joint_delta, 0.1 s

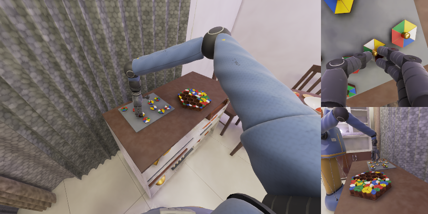R joints 102 14 -113 93 -69 10 -6, 776 35 40, 0 1 -100, -100 9 0, 8, tips 0 -16 176, 15 15 178, -15 14 178. Torso joints 660. Base. Head -10 42. Camera 140 -18 662, 73 -13 -67, -17 -98 0

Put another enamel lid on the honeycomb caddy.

R501500501500499501500492t500508497i500493498m500494498 B500500500
